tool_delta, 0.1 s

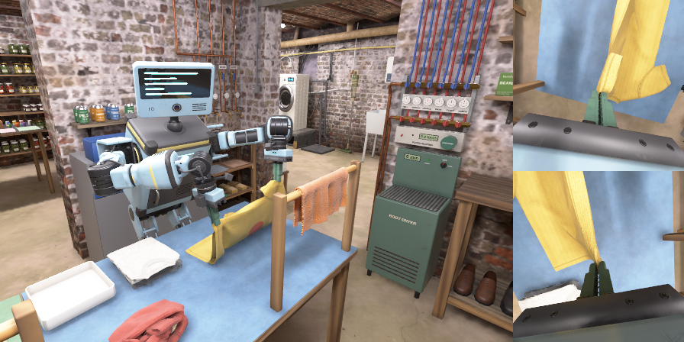R -135 479 890, 19 98 3, 72 -12 -68, 4. L 87 411 1124, -1 98 -19, -73 12 68, 3. Base. Camera 1478, 0 32 95, 100 -1 0

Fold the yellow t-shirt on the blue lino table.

R496518524498498500496 L497483521502498501497
